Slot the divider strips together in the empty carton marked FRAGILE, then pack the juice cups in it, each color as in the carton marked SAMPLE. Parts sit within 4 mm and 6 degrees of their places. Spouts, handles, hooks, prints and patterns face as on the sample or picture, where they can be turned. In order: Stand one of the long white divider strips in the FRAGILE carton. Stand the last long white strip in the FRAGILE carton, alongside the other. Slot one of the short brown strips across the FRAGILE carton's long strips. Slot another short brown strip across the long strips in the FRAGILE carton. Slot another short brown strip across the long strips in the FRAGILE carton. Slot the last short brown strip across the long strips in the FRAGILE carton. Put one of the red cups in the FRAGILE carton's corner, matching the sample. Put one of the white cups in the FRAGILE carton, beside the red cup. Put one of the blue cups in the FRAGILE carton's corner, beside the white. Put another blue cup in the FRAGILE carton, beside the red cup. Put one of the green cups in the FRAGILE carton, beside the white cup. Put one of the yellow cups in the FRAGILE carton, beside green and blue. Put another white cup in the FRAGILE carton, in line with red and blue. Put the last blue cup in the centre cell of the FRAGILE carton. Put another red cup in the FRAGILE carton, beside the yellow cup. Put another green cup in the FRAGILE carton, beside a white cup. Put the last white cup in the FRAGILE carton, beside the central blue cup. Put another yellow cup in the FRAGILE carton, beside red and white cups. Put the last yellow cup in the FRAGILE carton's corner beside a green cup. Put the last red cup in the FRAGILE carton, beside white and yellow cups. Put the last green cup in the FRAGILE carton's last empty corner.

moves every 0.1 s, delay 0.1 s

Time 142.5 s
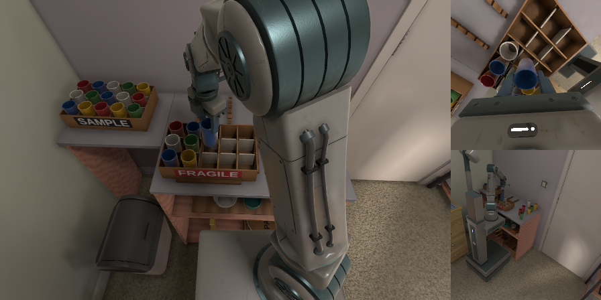C555 R484631367500600500568500427047e509525296 E500554

R500529500
R500535500
R500534500
R500528500
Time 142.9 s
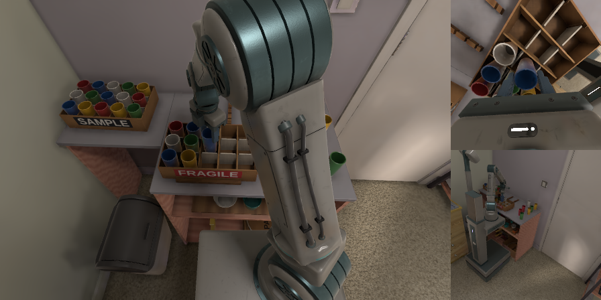C555 R484644367500600500568500427047e505528301 E500554

R500520500
R500514500
R500507500
hold
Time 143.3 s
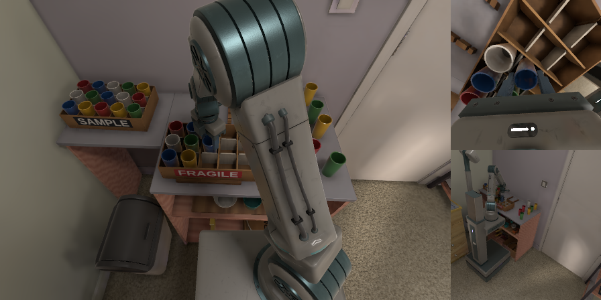C555 R484652367500600500568500427047e502532306 E500554

hold
R500501500500500500520
hold
hold
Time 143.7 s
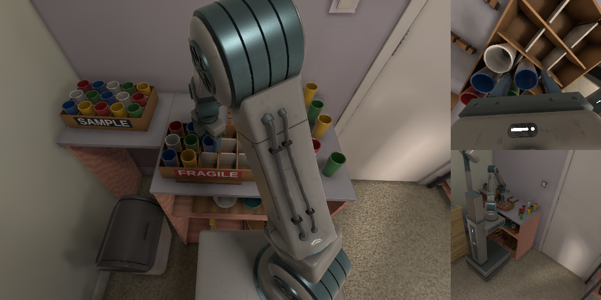C555 R484652367500600500568500427067e502532306 E500554

hold
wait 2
R500490500
R502480500
R511471499
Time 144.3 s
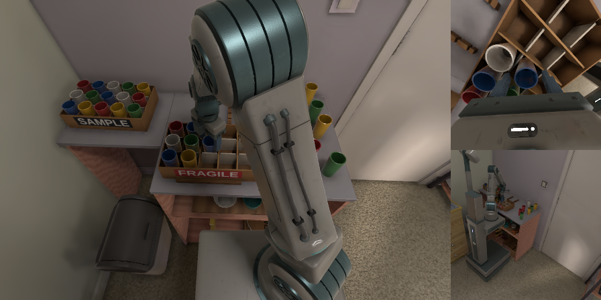C555 R484650367500600500568500427067e502531305 E500554

R522468499
R537477499
R547490498
R552498498
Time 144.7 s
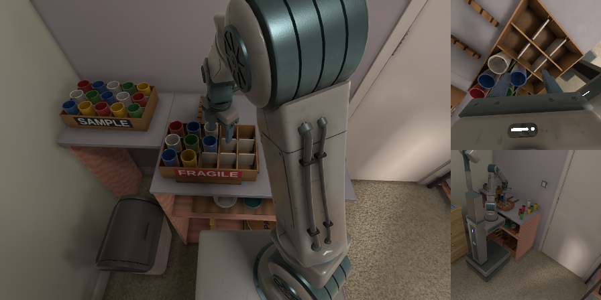C555 R496639367500600500568500427067e510526300 E500554

R553499498
R554500498
R553500499
R553500499
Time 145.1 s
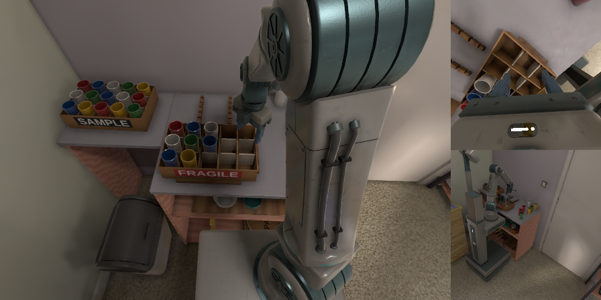C555 R518639366500600500568500427067e519523298 E500554

R553500498
R553500498
R553500498
R553500498
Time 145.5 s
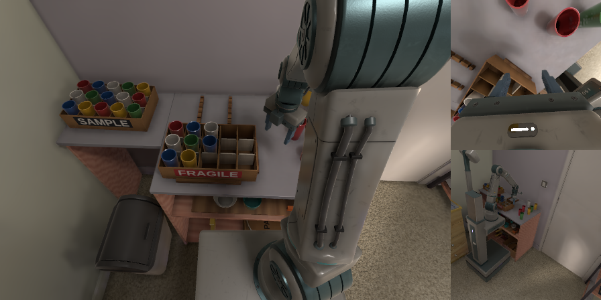C555 R541639365500600500568500427067e526523299 E500554

R553500499
R550502499
R546505499
R533509499
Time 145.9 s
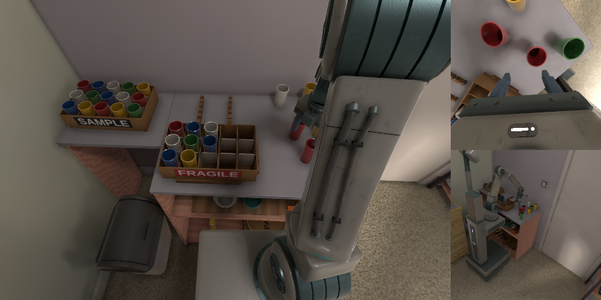C555 R563639364500600500568500427067e532524303 E500554

R519512499
R508508499
hold
R500500500
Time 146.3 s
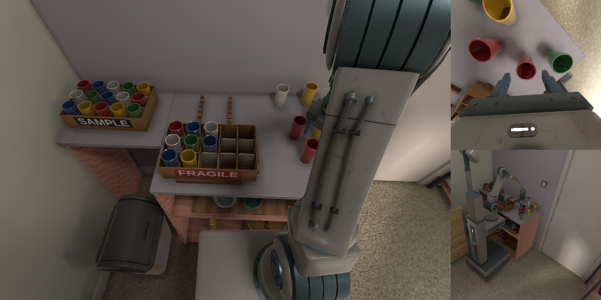C555 R571643364500600500568500427067e535526308 E500554

hold
hold
hold
R500505500e497502506
R500511501
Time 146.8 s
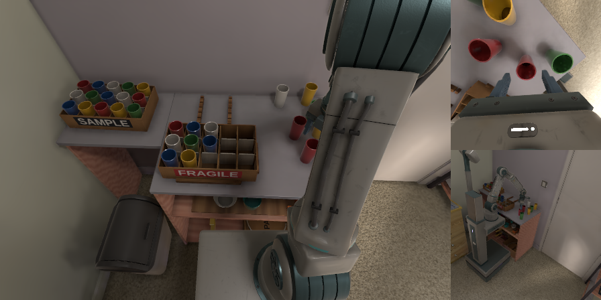C555 R571643364500600500568500427067e535526308 E500554

R500517501
R501519500
R501517500
R500513500
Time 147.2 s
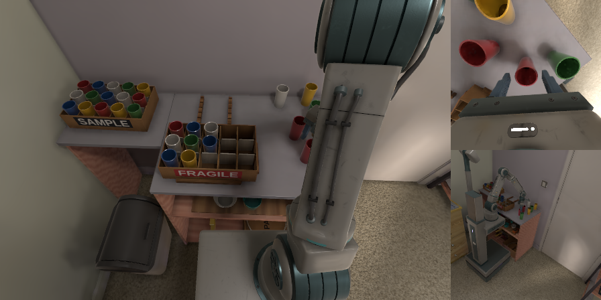C555 R571650364500600500568500426067e535529313 E500554

R499507500
R500502500
hold
hold
R500500500500500500478
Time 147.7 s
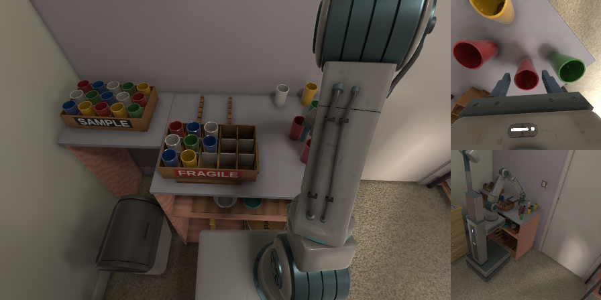C555 R571653364500600500568500427067e535530315 E500554

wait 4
R500500500500500500494
hold
hold
R500490500
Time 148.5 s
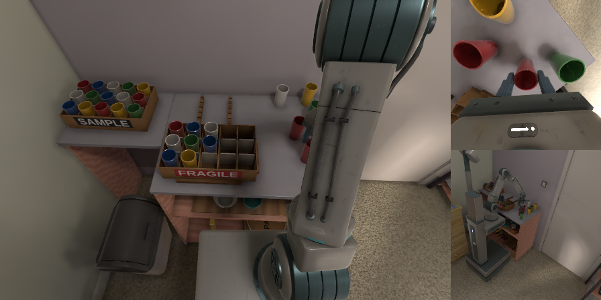C555 R571653365500600500568500427049e535530315 E500554

R500479500
R500465499
R498455500
R489453498
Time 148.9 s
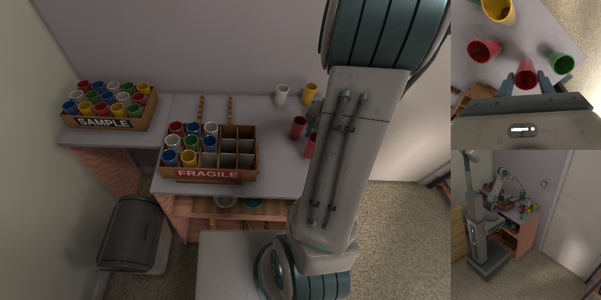C555 R571642364500600500568500427049e534527309 E500554

R478459496
R463475495
R453491494
R447499492
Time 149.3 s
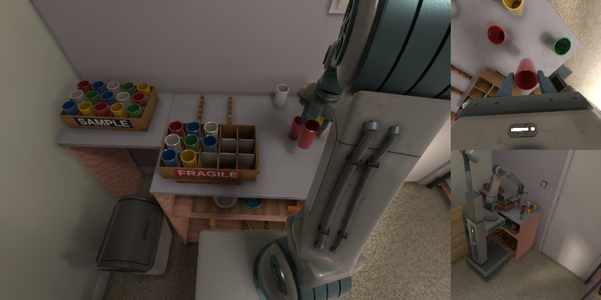C555 R559628363500600500568500426049e533521295 E500554

R446500492
R447500492
R447500493
R447500492
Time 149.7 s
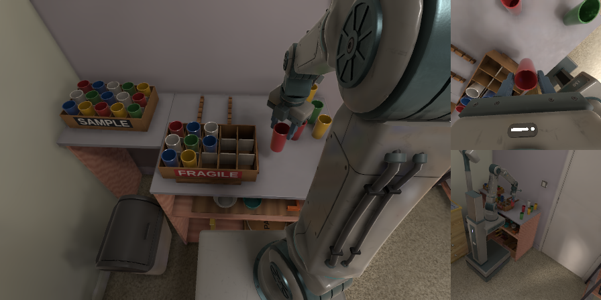C555 R536628359501600500568500426049e530519287 E500554

R447499492
R447499492
R447500492
R447500492
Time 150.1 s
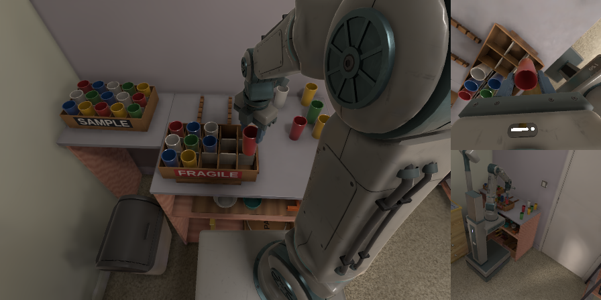C555 R513628356501600500568500426049e528519285 E500554

R448500492
R450500493
R454502493
R466505495
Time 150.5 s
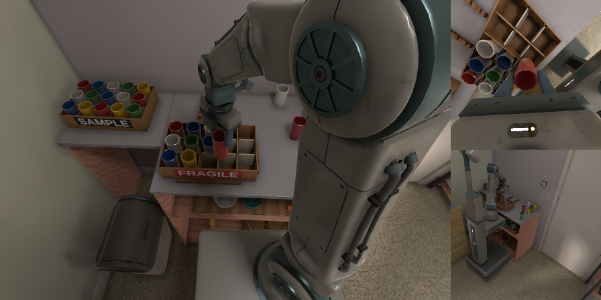C555 R491628353501600500568500426049e522520286 E500554

R479509497
R491506499
hold
hold
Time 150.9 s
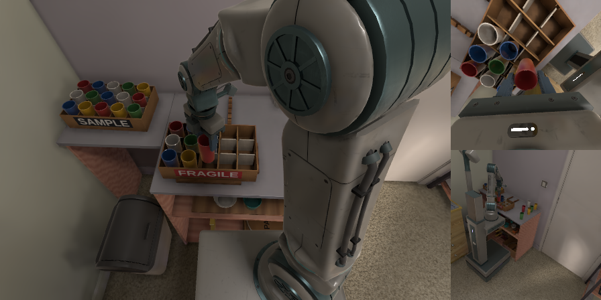C555 R483631352500600500568500426049e518521288 E500554

hold
hold
hold
R500508500
R500518500
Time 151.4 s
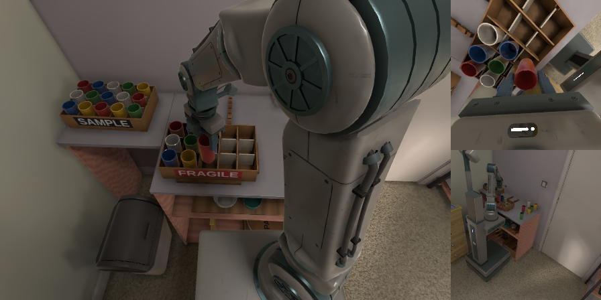C555 R483631352500600500568500427049e518521288 E500554

R500529500e485507512
R501536500e481509516
R500534500
R500528500
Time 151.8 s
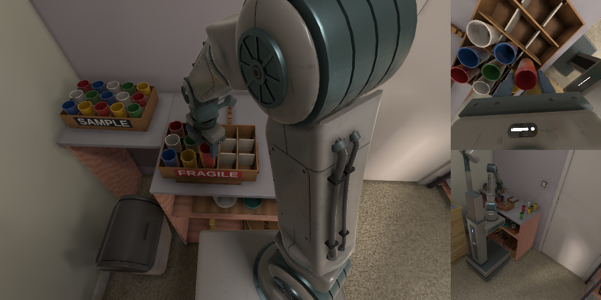C555 R483642352500600500568500427049e512524293 E500554

R500520500
R500514500
hold
hold
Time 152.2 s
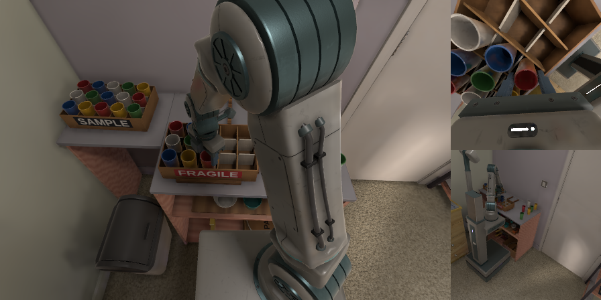C555 R483652352500600500568500427049e507527299 E500554

R500501500
hold
R500501500500500500518
hold
hold
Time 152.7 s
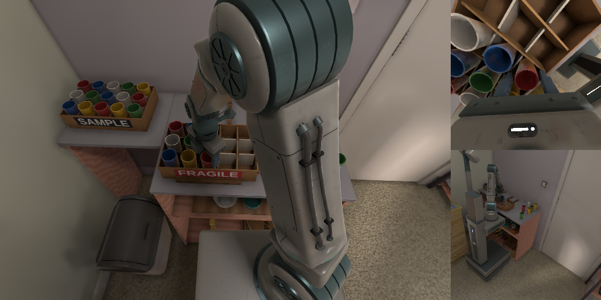C555 R483652352500600500568500427067e507527299 E500554

hold
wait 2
R500489500
R502478501
R512470507
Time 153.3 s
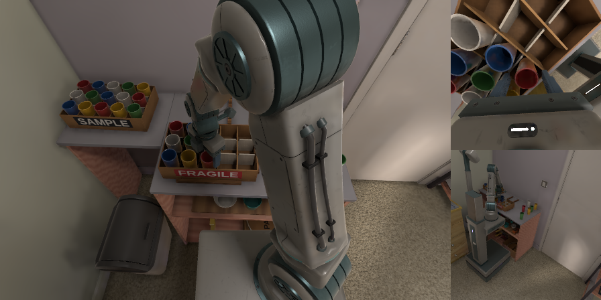C555 R483649352500600500568500427067e508526298 E500554

R523469514
R535479522
R544491527
R548498530
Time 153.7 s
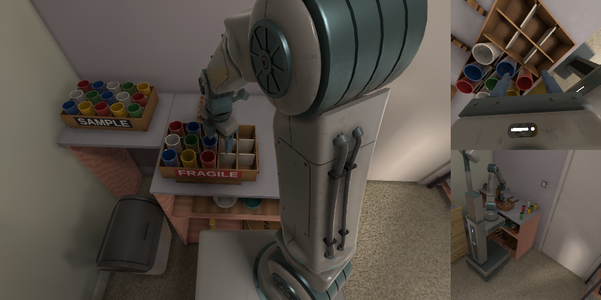C555 R495639359500600500568500427067e515523294 E500554

R549500529
R549500529
R548500529
R548500530
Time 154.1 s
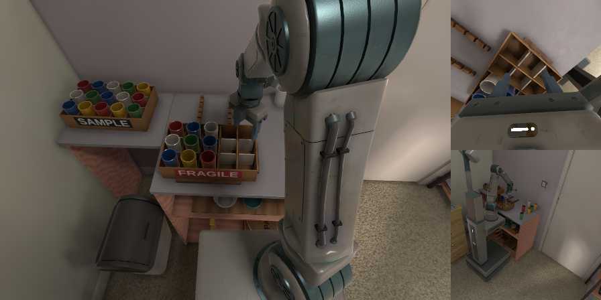C555 R516639371500600500568500427067e519525301 E500554

R548500530
R548500530
R548500529
R548500529
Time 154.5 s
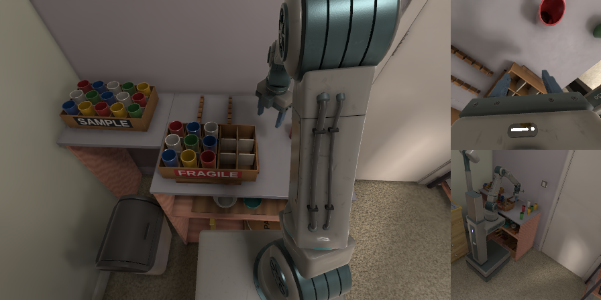C555 R536639384500600500568500427067e524528311 E500554

R548500529
R548500529
R548500530
R548500530
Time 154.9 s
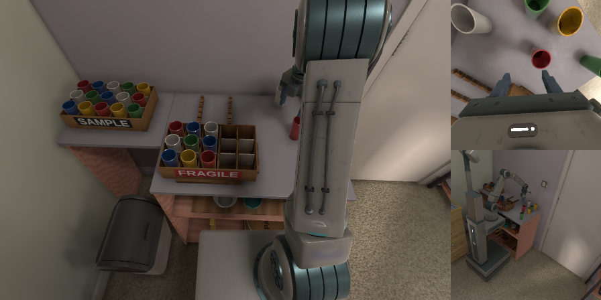C555 R557639397500600500568500427067e531535323 E500554

R548501529
R546502528
R543504526
R531509519
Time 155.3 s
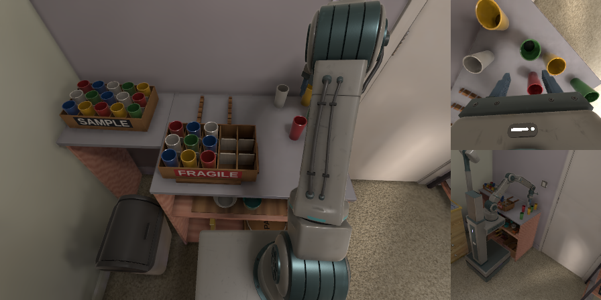C555 R577639409500600500568500427067e541545334 E500554

R519512511
R508508505
hold
hold
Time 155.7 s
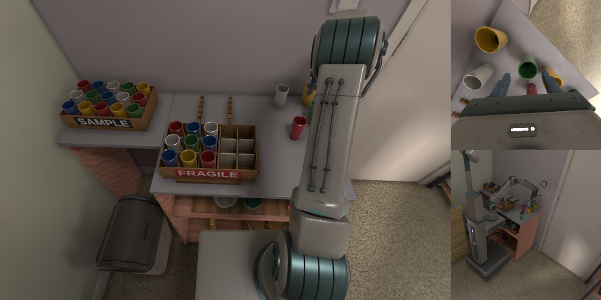C555 R585643413500600500568500427067e547552340 E500554

hold
hold
R502505499
R503511499
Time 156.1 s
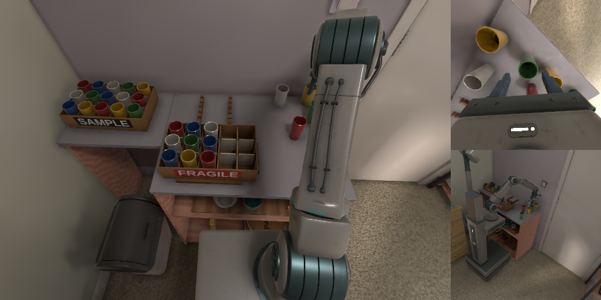C555 R585643413500600500568500427067e547552340 E500554

R503517499
R502519499
R501518499
R501513500
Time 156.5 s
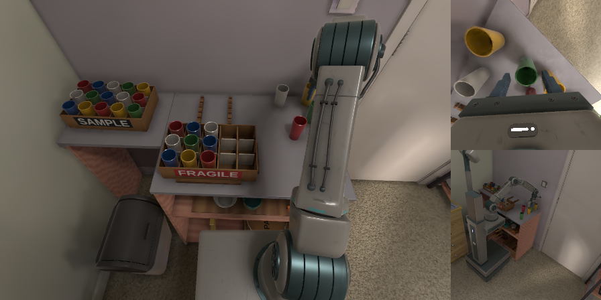C555 R586650413500600500568500427067e548554342 E500554

R500507500
hold
hold
hold
R500499500500500500478
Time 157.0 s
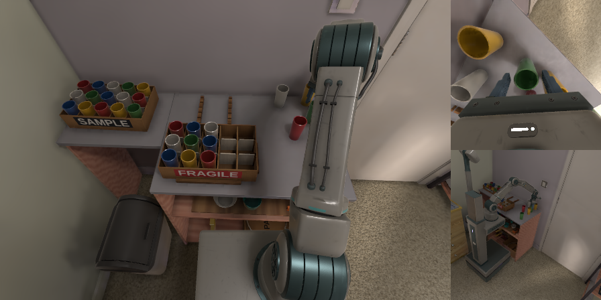C555 R586653413500600500568500427067e548555343 E500554

hold
R500500500
hold
hold
R500500500500500500496
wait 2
R500491500500500500504
